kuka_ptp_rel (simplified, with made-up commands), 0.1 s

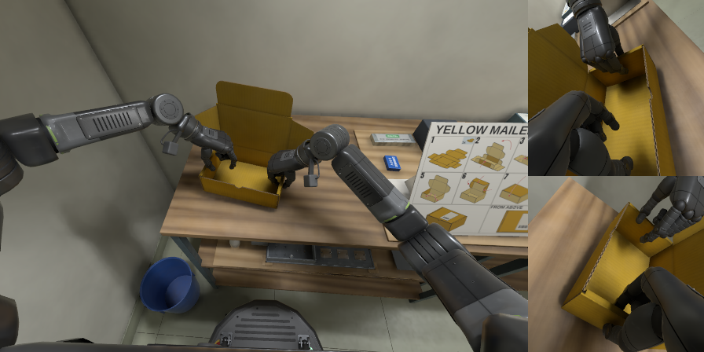R joints 42 21 -43 93 59 -76 -29, 473 -33 865, 3 -2 -100, 29 96 0, 2, tips 15 32 125, 17 53 123, 6 45 59, -10 43 56, -22 42 51. L joints 87 43 -101 85 117 -49 -51, 500 141 907, -1 0 -100, -17 99 0, 24, tips 15 -19 124, 15 -74 126, 6 -43 74, -10 -40 66, -21 -39 59. Torso joints 318. Base. Head 2 50. Camera 79 3 1403, 62 2 -79, 3 -100 0

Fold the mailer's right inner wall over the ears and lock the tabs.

R: GRIP(0.2)
L: PTP_REL {A1 -0.14, A2 0.43, A3 0.78, A4 -0.47, A5 0.93, A6 -1.66, A7 -2.33}
L: GRIP(23.8)
